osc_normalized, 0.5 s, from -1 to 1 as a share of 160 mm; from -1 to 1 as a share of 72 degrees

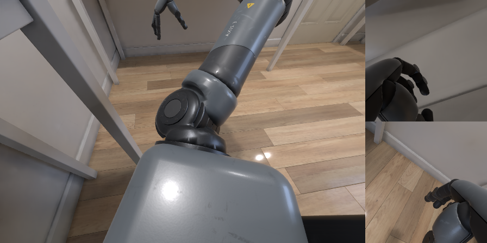R 253 -681 574, -26 -12 -96, 93 24 -28, 96, tips 17 -13 122, 29 106 123, 6 107 125, -18 107 121. L 127 605 506, -91 37 -20, -34 -92 -18, 11, tips 17 -27 108, 26 -65 109, 6 -44 75, -13 -41 67. Base. Head -77 53. Camera 66 -73 772, 13 -59 -80, -98 -22 0

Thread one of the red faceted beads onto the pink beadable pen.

[0.000, 0.000, 0.000, 0.000, 0.000, 0.000, -1.00, 0.000, 0.000, 0.000, 0.000, 0.000, 0.000, 0.000, 0.000, 0.000, 0.000, 0.000, 0.000, 0.050, 0.120, -0.141, -0.056, -0.245, -0.042, 0.78, 0.000, 0.000, 0.000, 0.000, 0.000, 0.000, 0.000, 0.000, 0.000, 0.000, 0.000, 0.000, 0.000, 0.000, 0.000, 0.000, 0.000]
